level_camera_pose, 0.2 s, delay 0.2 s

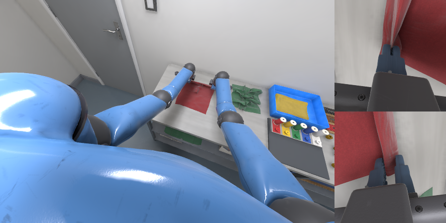R 366 709 599, 16 89 43, 32 -46 83, 18. L 175 709 671, 16 89 42, -32 45 -83, 2. Base. Camera 1564, 0 88 47, 100 0 0
R591677400516589543532454583018 L544677418516589542468545417002 B500500500

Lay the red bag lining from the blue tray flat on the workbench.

R591678400517588545531452582026 L544679418517588545468548418027
